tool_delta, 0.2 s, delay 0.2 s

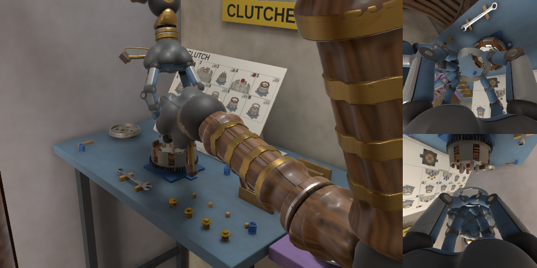R -53 313 903, -21 32 92, -74 -67 7, 9, tips 0 -14 178, 14 -1 178, 0 14 178, -14 1 178. L -67 315 952, 9 92 -37, -84 28 47, 84, tips 0 50 178, 52 1 178, 0 -53 179, -55 0 178. Base. Camera 1307, 0 36 93, 100 -1 0

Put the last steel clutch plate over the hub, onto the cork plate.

R500500500500500500515t500492501i509500500m500507501r492499500 L500500500500500500485t500484494i475499491m500528490r528500491
